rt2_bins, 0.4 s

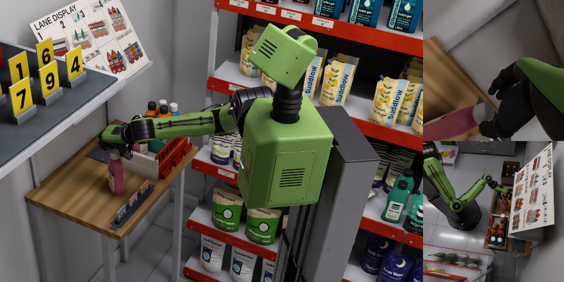R 434 -486 1044, -5 -42 -91, 81 -54 21, 46, tips 15 17 124, 24 78 125, 6 79 125, -10 40 65. Base. Camera 462 973 2125, -20 -79 -58, -98 19 7

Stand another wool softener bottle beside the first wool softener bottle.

0 128 125 117 131 128 128 132 128 123 128 128 130 128 128 129 128 128 128 129 128 128 128
